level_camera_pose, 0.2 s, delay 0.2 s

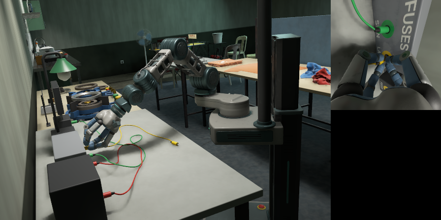R -349 434 1086, -73 62 -30, -67 -56 49, 11, tips 0 -20 156, 11 0 152, 0 10 153, -19 0 156. Base. Camera 502, -3 29 96, 100 10 0
R413608521427562470433444549011t500500500i500500500m500500500r500500500 B500500500

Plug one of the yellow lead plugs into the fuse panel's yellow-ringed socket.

R411608521427562470433444549000t500510495i493500497m500494496r515500493
